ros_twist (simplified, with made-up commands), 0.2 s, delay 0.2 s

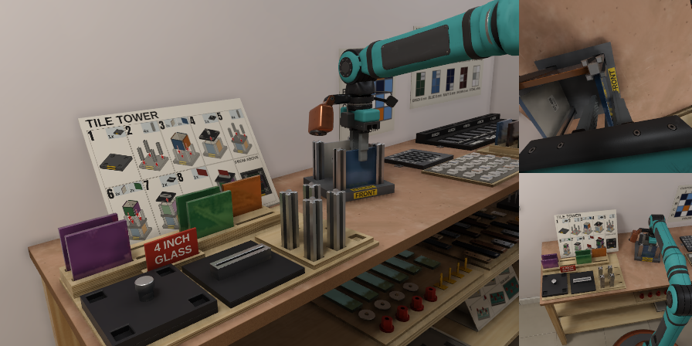R 643 14 110, 0 0 -100, -99 11 0, 26. Base. Camera -189 708 371, 87 -42 -27, -45 -89 -5

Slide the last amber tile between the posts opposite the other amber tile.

twist: {linear: {x: -0.004, y: 0.072, z: 0.124}, angular: {x: 0.00, y: 0.00, z: 0.09}}
gripper: {position: 0.026}
cmd_vel: {linear: {x: 0.000, y: 0.000}, angular: {z: 0.00}}
